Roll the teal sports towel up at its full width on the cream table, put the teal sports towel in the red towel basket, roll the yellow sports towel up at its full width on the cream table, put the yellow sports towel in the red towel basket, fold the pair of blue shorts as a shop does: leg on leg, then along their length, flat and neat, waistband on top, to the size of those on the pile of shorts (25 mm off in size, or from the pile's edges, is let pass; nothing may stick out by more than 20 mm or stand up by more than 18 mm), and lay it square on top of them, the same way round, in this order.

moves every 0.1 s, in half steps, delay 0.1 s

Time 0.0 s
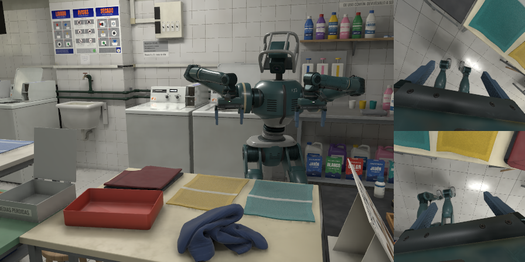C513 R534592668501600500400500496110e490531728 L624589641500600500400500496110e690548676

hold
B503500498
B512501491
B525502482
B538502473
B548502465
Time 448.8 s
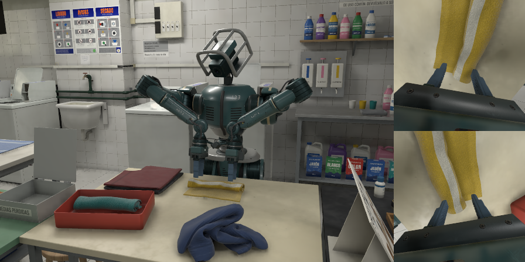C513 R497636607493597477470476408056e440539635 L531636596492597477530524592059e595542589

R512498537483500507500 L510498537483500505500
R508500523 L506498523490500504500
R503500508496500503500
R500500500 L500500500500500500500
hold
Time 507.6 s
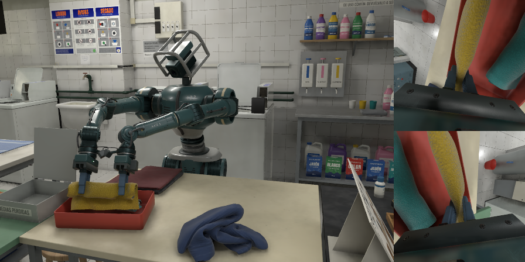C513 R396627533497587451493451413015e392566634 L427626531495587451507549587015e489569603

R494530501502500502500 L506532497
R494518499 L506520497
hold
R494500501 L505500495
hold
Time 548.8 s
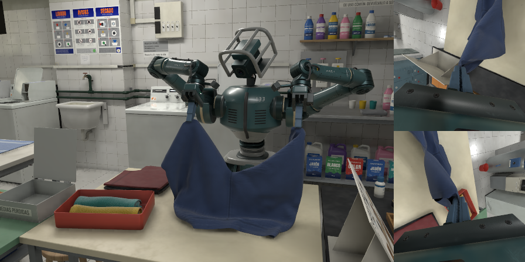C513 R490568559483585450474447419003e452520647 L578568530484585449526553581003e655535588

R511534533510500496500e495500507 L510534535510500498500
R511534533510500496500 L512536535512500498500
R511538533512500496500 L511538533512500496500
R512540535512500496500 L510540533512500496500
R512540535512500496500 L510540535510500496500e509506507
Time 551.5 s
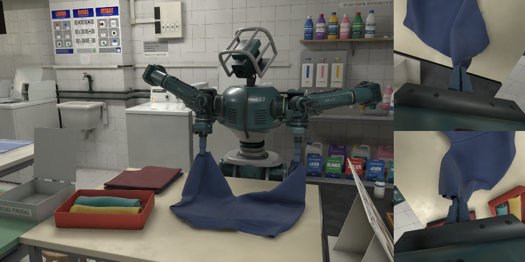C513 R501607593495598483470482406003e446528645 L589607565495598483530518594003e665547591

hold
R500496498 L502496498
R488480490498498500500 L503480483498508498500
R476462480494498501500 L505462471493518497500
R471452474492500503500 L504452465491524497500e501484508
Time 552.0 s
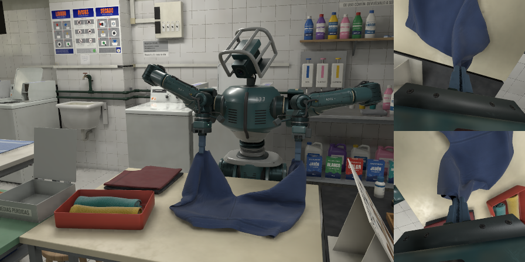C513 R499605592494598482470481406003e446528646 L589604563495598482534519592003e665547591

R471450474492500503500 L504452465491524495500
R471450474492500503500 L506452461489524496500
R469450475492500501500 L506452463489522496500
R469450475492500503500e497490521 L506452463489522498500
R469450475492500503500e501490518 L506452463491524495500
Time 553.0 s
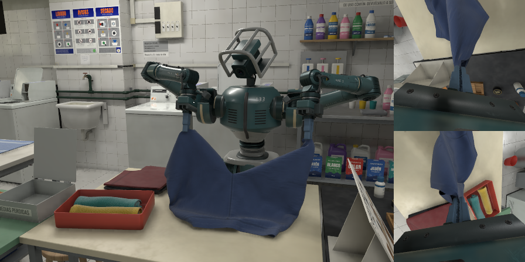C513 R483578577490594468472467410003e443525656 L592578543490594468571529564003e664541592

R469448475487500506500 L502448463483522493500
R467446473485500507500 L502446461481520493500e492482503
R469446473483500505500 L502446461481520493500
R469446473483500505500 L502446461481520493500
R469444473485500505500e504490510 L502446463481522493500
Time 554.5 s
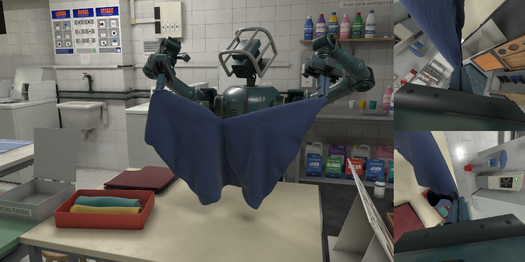C513 R462538557480574436478433429003e445521659 L592538516480574436595531506003e657532591

R478448479487500504500 L494450475485508496500
R480450479487500504500 L494450475485508496500
R479450481487502506500 L494450475485508494500
R481452483489502506500 L494452477485506494500
R486468488 L498470486491504497500
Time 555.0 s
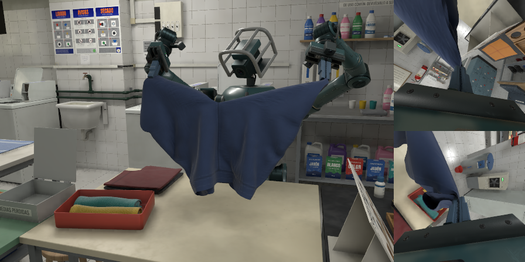C513 R457525551477566428481425437003e447519657 L589525509477566428596527494002e652528590

hold
L502500500
hold
hold
hold
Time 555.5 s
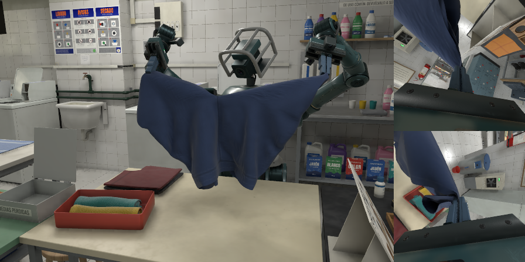C513 R456522550477565427481424438003e448519656 L589522508476564427596526492002e650527589

hold
hold
hold
hold
hold
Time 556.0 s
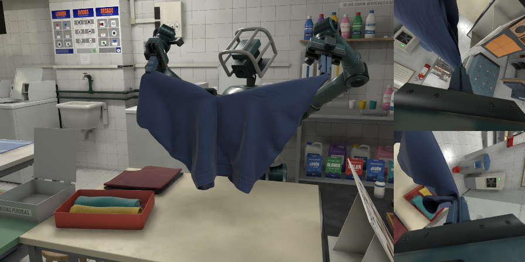C513 R456522550477565427481424438003e448519656 L589522508476564427596526492002e650527589

hold
hold
hold
hold
hold
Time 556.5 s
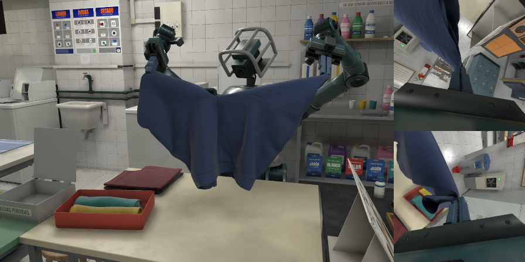C513 R456522550477565427481424438003e448519656 L589522508476564427596526492002e650527589

hold
hold
hold
hold
hold
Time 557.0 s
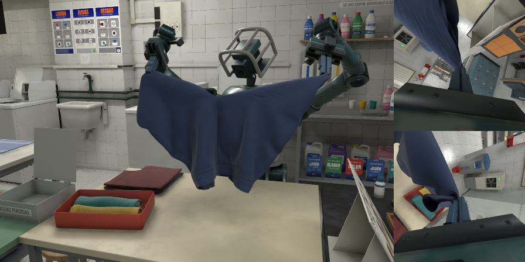C513 R456522550477565427481424438003e448519656 L589522508476564427596526492002e650527589

hold
hold
hold
hold
hold
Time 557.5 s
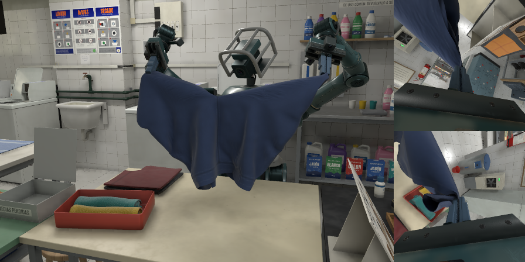C513 R456522550477565427481424438003e448519656 L589522508476564427596526492002e650527589

hold
hold
hold
hold
hold
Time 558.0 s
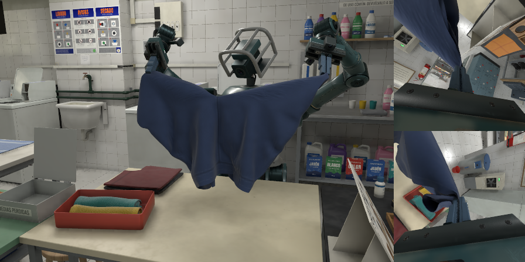C513 R456522550477565427481424438003e448519656 L589522508476564427596526492002e650527589

hold
hold
hold
hold
hold
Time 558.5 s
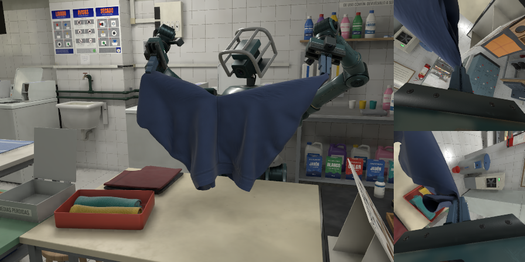C513 R456522550477565427481424438003e448519656 L589522508476564427596526492002e650527589

hold
hold
hold
hold
hold
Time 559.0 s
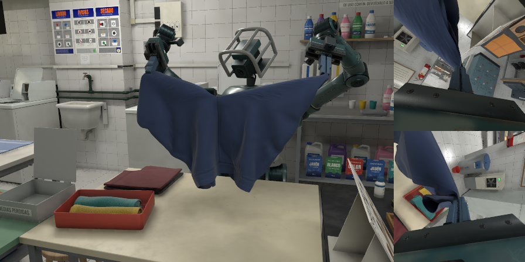C513 R456522550477565427481424438003e448519656 L589522508476564427596526492002e650527589

hold
hold
hold
hold
hold
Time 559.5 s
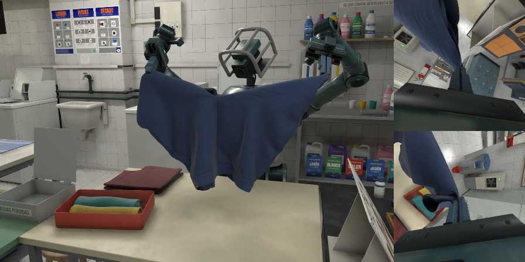C513 R456522550477565427481424438003e448519656 L589522508476564427596526492002e650527589

hold
hold
hold
hold
hold
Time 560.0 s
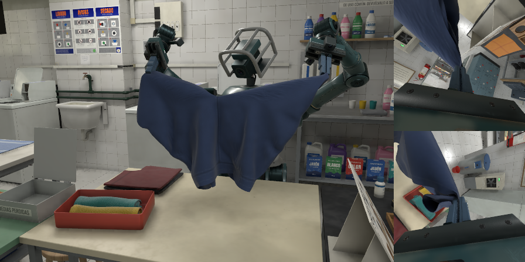C513 R456522550477565427481424438003e448519656 L589522508476564427596526492002e650527589

hold
hold
hold
hold
hold
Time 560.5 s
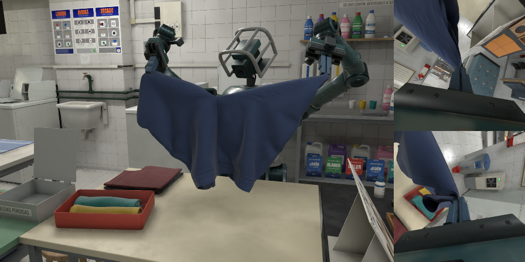C513 R456522550477565427481424438003e448519656 L589522508476564427596526492002e650527589

hold
hold
hold
R513502518e501494516 L503502520503492506500
R528502534502500500500e500490524 L505502540506486513500e517494517
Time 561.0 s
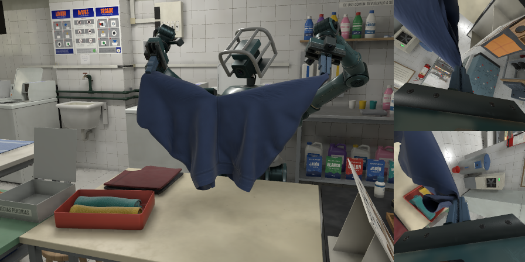C513 R456522550477565427481424438003e448519656 L589522508477564427596527493002e650527589

R535500543504500497500e498492527 L507500552509482515500
R535500543e498492523 L507498554509482517500
R533502541504500499500 L505502552511482516500
R535502543504500499500 L505502552511482516500
R535500543504500497500 L505502552511482516500
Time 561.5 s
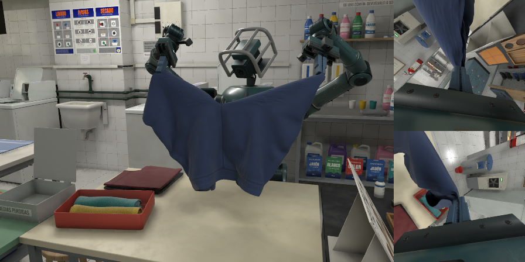C513 R465522560477567429480425436003e448517662 L590522521478567429591539509002e655526594

R535500543504500497500 L504502550509484517500
R533502541506500499500 L504500550509484515500
R533502541e497502509 L504500550511484514500
R535500541504502499500e497504507 L502500550511484516500
R533500539504502497500e494504503 L502500550509484515500
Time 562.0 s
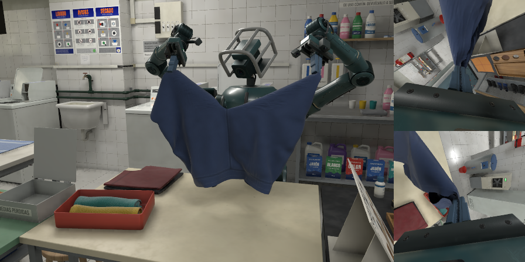C513 R473523571478569431479428434003e447516667 L591522534479570431582550526002e659527597

R529500538504500497500e494506501 L506500546508486511500
R524502537506500497500 L507500543508488509500
R520502537506500499500 L505504540509490507500
R522500535506500499500 L507502539507492505500e509494515
R522502535506500499500 L507502539507492505500
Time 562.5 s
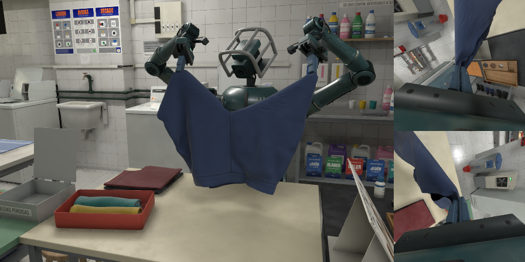C513 R480523582478573435478431431003e446517669 L593523546480573434574555539002e662527601

R522502537506498497500e497502505 L507502541507490505500
R520502537506500497500e494508499 L507502539509490507500
R520502535506500497500 L507500539509490507500
R522502533506500499500 L507500539507492507500
R522500535 L507502541507492505500
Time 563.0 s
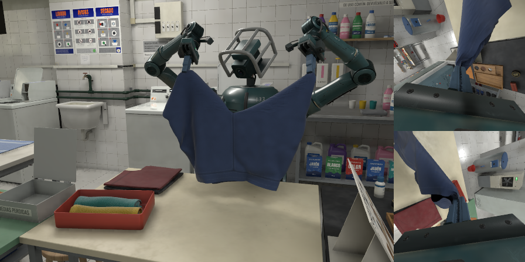C513 R485524590480576438476435428003e446518669 L594524555481576438567556548002e664526604

R522502537504500499500 L507502541507490505500
R520502537506500497500 L505502540509490505500
R520502535506500497500 L505502540509490507500
R520502535506500497500 L507502539507492507500e507496515
R522500535506500499500 L507502541507492505500e509496517
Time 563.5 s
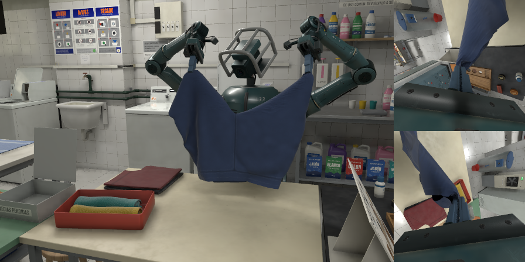C513 R491524600481579441476438425003e446516671 L596524566482579441560556557002e665526606

R522502535506500499500 L506502537507492505500
R514508522506500499500 L504508524507494503500
R505516507506500497500 L502516510506498501500
R500520500506500497500 L500520502506500499500
R500522500 L500520500506500497500
